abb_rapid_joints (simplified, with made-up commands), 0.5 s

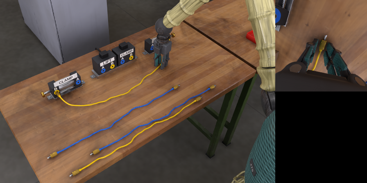R joints 163 33 -36 112 -24 -37 102, 500 -669 18, 0 1 -100, -79 61 1, 30. Torso joints 509. Camera 617 561 1069, 0 -69 -72, -100 -1 1
MoveAbsJ [162.8,32.9,-35.8,111.6,-24.1,-37.2,102.0], v10, fine, tool0;
g_MoveTo 29.8;
Set_torso [508.6];

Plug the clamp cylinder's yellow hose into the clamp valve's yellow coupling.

MoveAbsJ [162.6,33.0,-35.9,111.8,-24.1,-36.9,102.0], v10, fine, tool0;
g_MoveTo 0.0;
